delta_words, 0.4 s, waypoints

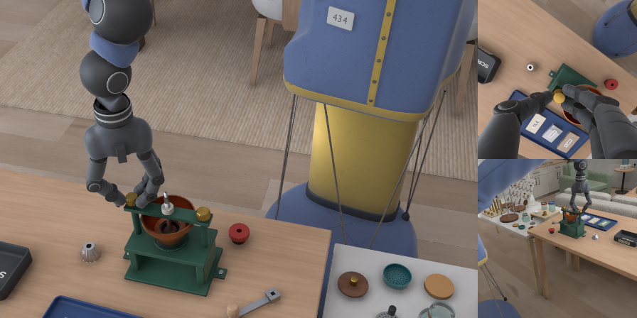R -202 740 727, 0 100 0, 97 0 26, 15, tips 0 -19 176, 15 18 178, -15 18 178. Camera 925, 0 67 74, 100 0 0

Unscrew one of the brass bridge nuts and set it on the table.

R right 2 near 2 ccw 45 close 15t500510497i500492498m500492497
